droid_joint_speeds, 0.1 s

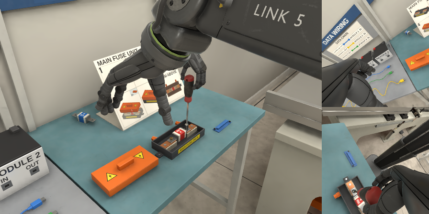R joints 108 24 -124 88 121 -75 -134, 510 -122 242, 38 3 -93, -92 -6 -38, 40, tips 12 13 104, 17 66 106, 3 66 105, -11 66 102, -23 68 92. L joints 38 111 -23 128 95 -60 33, 399 377 425, 0 0 -100, -100 0 0, 81, tips 13 10 103, 18 -89 104, 3 -90 105, -11 -90 102, -24 -88 86. Torso joints 883. Base. Camera 201 678 648, 40 -76 -51, -89 -46 -1

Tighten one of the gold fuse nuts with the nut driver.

[0.00, -0.03, -0.01, -0.03, 0.01, -0.03, -0.12, 0.64, 0.000, 0.000, 0.000, 0.000, -0.009, 0.000, 0.000, 0.041, 0.000, 0.000, 0.000, 0.000, 0.000, 0.000, 0.000, 0.00, 0.00, -0.01, 0.00, 0.00, 0.01, 0.00, 0.00, 0.000, 0.000, 0.000, 0.000, 0.000, 0.000, 0.000, 0.000, 0.000, 0.000, 0.000, 0.000, 0.000, 0.000, 0.000, 0.001, 0.000, 0.000, 0.00]
